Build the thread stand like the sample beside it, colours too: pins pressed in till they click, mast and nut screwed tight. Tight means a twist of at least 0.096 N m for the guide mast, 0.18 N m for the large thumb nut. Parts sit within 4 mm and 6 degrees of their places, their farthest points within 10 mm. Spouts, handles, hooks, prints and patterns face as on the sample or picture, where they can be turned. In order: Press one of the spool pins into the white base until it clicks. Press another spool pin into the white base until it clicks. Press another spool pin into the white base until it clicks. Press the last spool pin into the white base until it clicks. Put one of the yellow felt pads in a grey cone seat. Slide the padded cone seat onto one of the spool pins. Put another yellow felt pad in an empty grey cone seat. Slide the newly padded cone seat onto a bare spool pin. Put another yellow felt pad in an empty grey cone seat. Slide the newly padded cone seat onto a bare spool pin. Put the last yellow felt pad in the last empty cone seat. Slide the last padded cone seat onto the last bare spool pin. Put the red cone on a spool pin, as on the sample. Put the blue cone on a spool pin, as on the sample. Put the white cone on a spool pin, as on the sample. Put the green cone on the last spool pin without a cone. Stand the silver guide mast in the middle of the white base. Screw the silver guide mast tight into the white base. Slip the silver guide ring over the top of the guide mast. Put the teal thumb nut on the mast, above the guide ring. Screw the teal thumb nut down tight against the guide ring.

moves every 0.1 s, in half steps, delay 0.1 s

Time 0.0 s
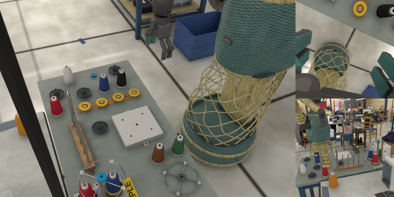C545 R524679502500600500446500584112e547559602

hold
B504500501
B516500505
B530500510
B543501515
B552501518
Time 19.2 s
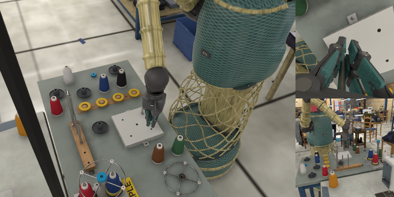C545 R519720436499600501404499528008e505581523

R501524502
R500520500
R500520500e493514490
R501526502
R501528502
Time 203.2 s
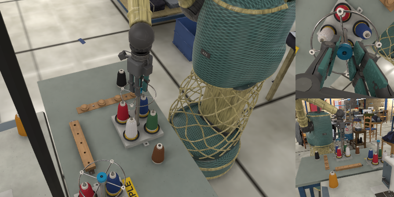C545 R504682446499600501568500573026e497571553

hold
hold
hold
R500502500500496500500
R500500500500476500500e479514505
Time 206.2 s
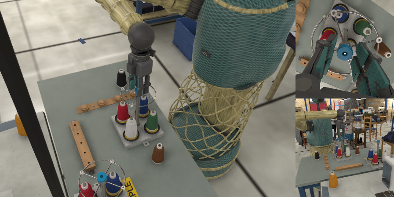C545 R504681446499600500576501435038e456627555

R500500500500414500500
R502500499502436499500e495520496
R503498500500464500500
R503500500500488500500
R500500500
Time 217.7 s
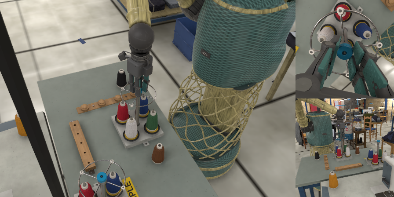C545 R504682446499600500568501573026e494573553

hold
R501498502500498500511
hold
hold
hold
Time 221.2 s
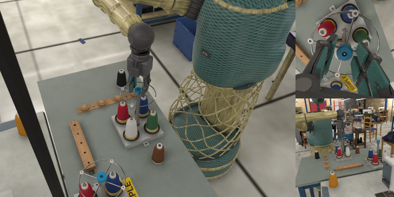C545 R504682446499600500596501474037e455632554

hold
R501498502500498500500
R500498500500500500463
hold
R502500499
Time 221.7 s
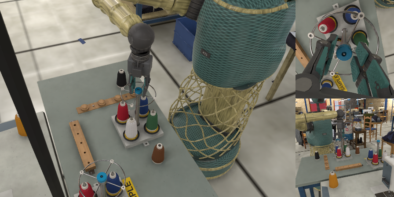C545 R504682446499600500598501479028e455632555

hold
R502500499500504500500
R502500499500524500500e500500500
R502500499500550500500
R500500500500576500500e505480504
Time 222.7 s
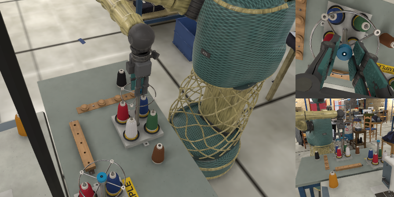C545 R504682445499600500522500402027e458623556

R501500502500608500500e512468503
R502500503501608502500e514464505
R502500503501610502500
R502500503500612500500e518460504
R502498503500614500500e517464503
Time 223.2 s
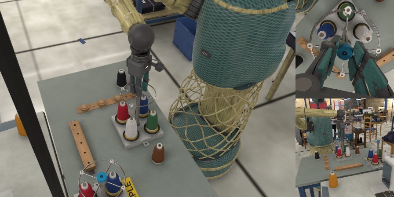C545 R504682445499600500431499428027e461613557

R502498503500612500500
R501498502500610500500e523456501
R503498500500610500500e523460501
R501498502500610500500e526458501
R501498502500610500500e529454499
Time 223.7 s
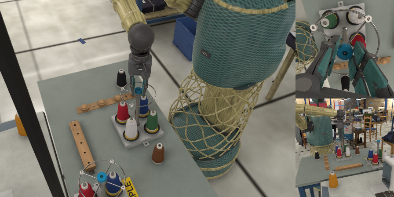C545 R504682445499600500402499520027e467603557

R502498503500610500500e532452499
R501498502500610500500e533450498
R501498502500610500500e538450498
R501498502500610500500e541448495
R503498500500610500500e545448494
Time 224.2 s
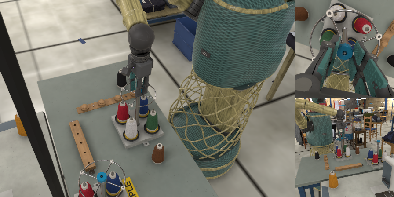C545 R504682445499600500465500594027e476590557

R503498500500610500500e549446492
R501498502500610500500e553446491
R501498502500606503500e555448490
R501498502501590502500
R501498502500566500500
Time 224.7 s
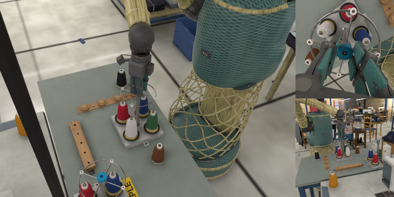C545 R504682445499600500555500584027e490577554

R503498500500538500500e522482496
hold
hold
hold
R501498502500520500500
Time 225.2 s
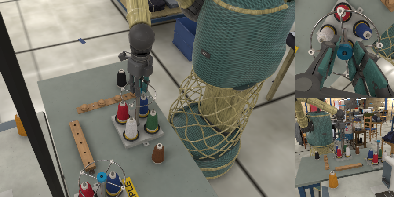C545 R504682446499600500568501573026e492575554

R501496502500538500500
R503496500500528500500
R503498500500512500500
Re497500502
hold
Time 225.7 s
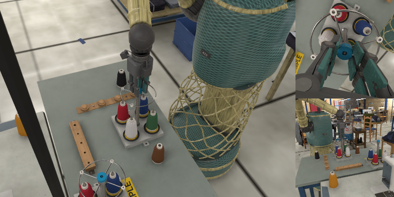C545 R504682446499600500580501561026e496572553

hold
R501498502500518500500
R503498500500536500500e542472490
R503498500500544500500e574454479
R503498500500542500500e587450474
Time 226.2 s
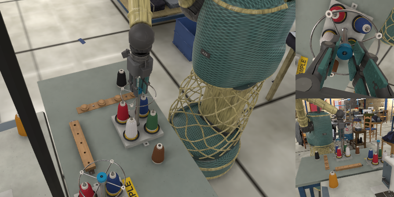C545 R504682446499600500590501544027e503567550

R503496500498526501500
hold
R501496502500504500500
hold
R503496500500502500524
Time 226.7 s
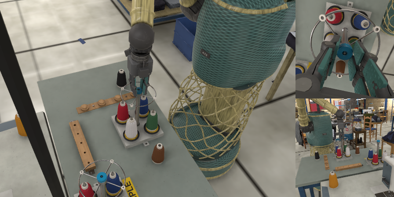C545 R504683446499600500594501533026e510563548

hold
hold
hold
hold
hold
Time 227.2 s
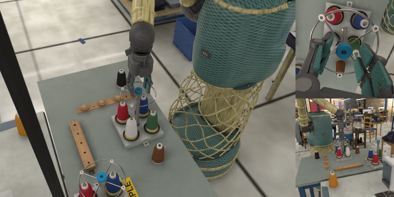C545 R504682446499600500594501533050e510563549

R500500500
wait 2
R500482500
R497462502
R486444515
R471438528500500500530e495486548
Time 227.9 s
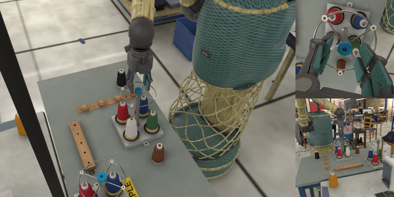C545 R503675447499600500594501533050e512561552

R453440541e484488561
R441448552e481492566
R439456556e481496566
R446464551e483498559
R459474539e488500541
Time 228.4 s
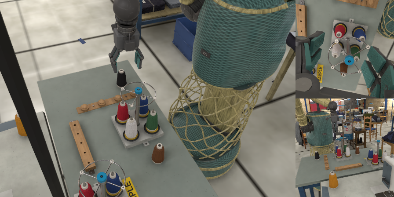C545 R489662460499600499594501533080e507559570

R473484524e493500525
R488494511e499500508
hold
hold
hold
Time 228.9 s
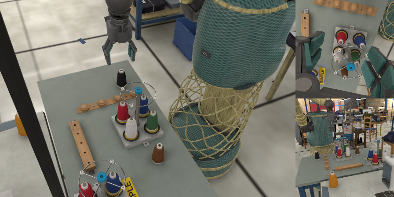C545 R485660463499600500594501533080e506559573

hold
hold
hold
R502498499
hold
R502500499
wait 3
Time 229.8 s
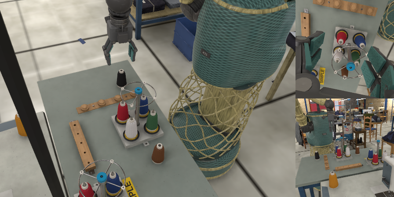C545 R485660463499600500594501533080e506559573

hold
hold
hold
hold
hold
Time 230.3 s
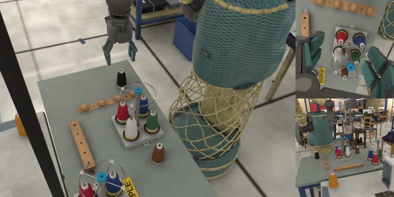C545 R485660463499600500594501533080e506559573

hold
hold
hold
hold
hold
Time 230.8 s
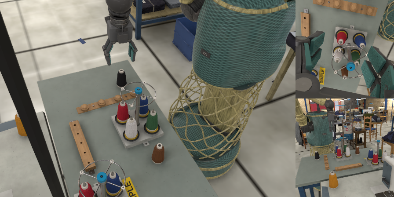C545 R485660463499600500594501533080e506559573

done
